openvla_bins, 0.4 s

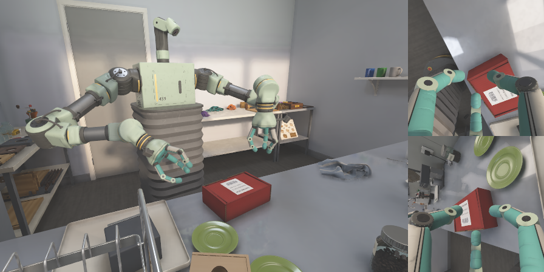R -66 118 677, 81 57 -9, -45 73 52, 50, tips 0 -33 146, 28 17 146, -29 17 146. L 237 49 814, 3 96 26, 54 21 -82, 42, tips 0 29 147, 25 -15 146, -25 -15 146. Base. Camera 1238, -2 -96 -27

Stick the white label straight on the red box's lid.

done
